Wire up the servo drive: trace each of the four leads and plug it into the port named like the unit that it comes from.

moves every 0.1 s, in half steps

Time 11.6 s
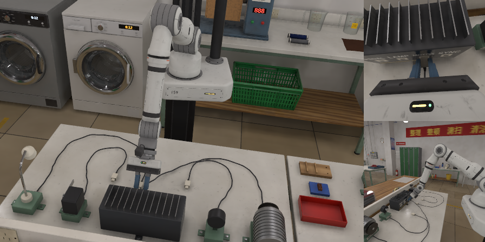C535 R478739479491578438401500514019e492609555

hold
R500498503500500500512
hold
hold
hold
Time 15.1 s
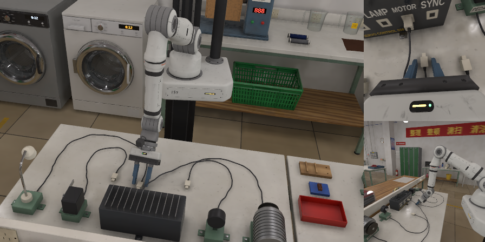C535 R475748503486578439402500522036e487611555

R500498500500500500464
hold
hold
hold
hold
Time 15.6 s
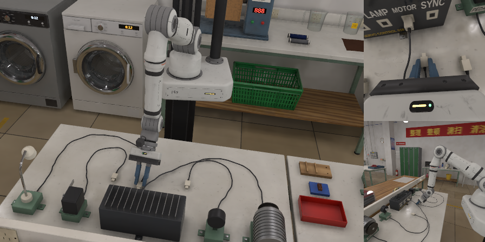C535 R475748503486578439402500522019e487611555

hold
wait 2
R500482497
R501464493
R512446487500498500500
R529444481500496500500
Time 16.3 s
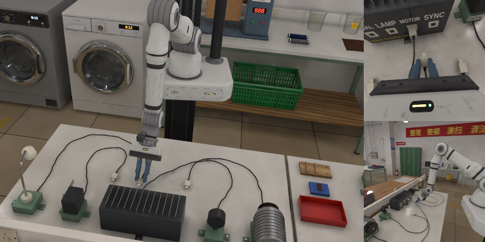C535 R477740501487578438402500521019e489606558

R557462474500494500500
R580486470500492500500
R581506463500492500500
R565514457500492500500
R538516453
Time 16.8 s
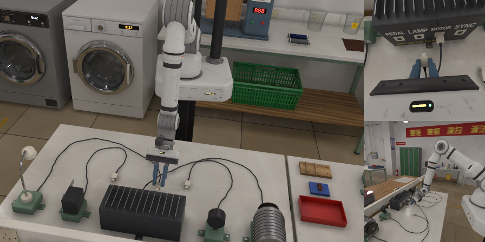C535 R493738494490578438401500515019e501604556

R517516456
R503514467
R498508479
R498504490
hold
